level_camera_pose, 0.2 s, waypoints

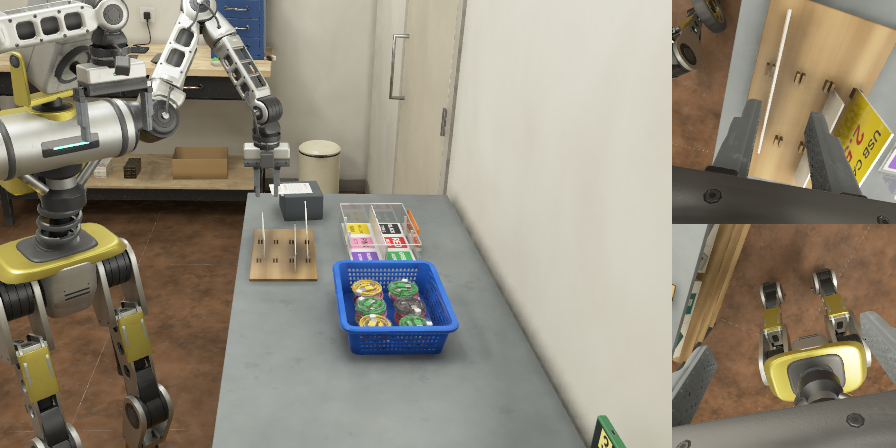R -389 385 1251, 0 100 0, -73 0 -68, 110. L -150 655 1642, 0 100 0, 99 0 12, 34. Base. Camera 805, 1 41 91, 100 -4 0
R403596563500600500427500432110 L462664660500600500599500512034 B500500500

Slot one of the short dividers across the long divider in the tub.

L460664661499600500599501512034
